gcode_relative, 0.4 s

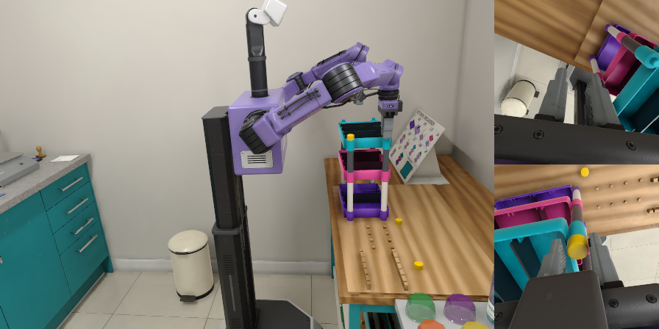R 492 -15 1172, 0 0 -100, 0 -100 0, 32. L 440 361 1217, 0 -1 -100, 24 -97 1, 25. Base. Camera 232 -1342 1550, -17 93 -33, 98 15 -9

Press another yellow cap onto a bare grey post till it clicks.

T1 G91 G1 X0.0 Y0.2 Z8.3 A0.0 B0.0 C0.0 S32.4
